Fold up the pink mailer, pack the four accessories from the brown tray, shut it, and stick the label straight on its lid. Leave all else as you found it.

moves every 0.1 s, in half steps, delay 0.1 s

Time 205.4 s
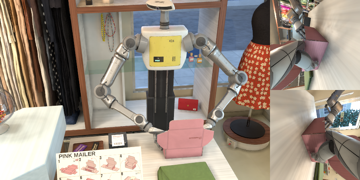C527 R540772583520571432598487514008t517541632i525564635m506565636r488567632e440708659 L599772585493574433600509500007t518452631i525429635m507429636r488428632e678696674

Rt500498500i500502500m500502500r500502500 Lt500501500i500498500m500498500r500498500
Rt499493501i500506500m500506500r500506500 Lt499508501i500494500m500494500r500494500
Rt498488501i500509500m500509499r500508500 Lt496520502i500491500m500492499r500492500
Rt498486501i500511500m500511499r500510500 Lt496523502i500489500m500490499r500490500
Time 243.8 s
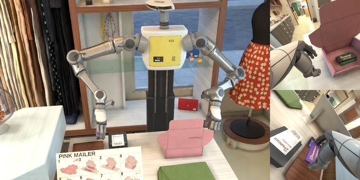C527 R445745589481598491526496404078t511504634i525599635m507599635r488594632e397652677 L611746597466594498486497599049t513482634i525416635m507416635r488415632e681696692

R600496500499464498500t502540494
R599498498499464498500t502540495m500486499
R601498497500464500500t502539495i499476499
R601496497500464500500t502539495e521518441
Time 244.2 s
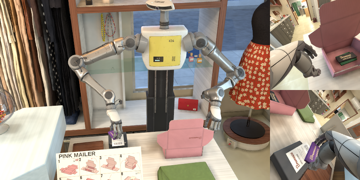C527 R467745589484598485551496414079t511504634i525599635m507599635r488594632e400659670 L611746597466594498486497599049t513482634i525416635m507416635r488415632e681696692

R599496498502464499500t502540495
R599498498501464497500t502540495i498475499
R600498500499464498500t502543493i498474498m499485498
R602498499500464500500t502545492i498473498m499484498
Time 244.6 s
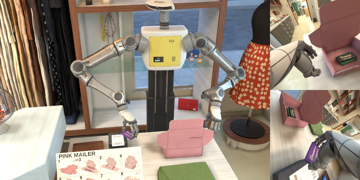C527 R490745588489598482573496432079t511504634i525599635m507599635r488594632e406663657 L611746597466594498486497599049t513482634i525416635m507416635r488415632e681696692

R604500499502466499500t502545492i498472498
R603502501501466497500t502545492e549512425
R603502503499468498500t502544492i498473498e554510425
R603504503500470500500t502542493i498474498e561514427
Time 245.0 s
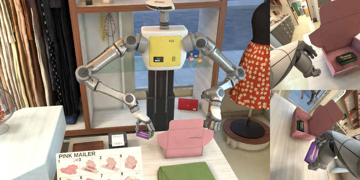C527 R513746587494598480588496454078t511504634i525599635m507599635r488594632e415667642 L611746597466594498486497599049t513482634i525416635m507416635r488415632e681696692

R604506505502470499500t502541494i498475499m499485499e567512427
R604504505501470497500t502539495i498476499m499486499
R602506506499472498500t501538495
R603506508500472500500t501537495i498477499
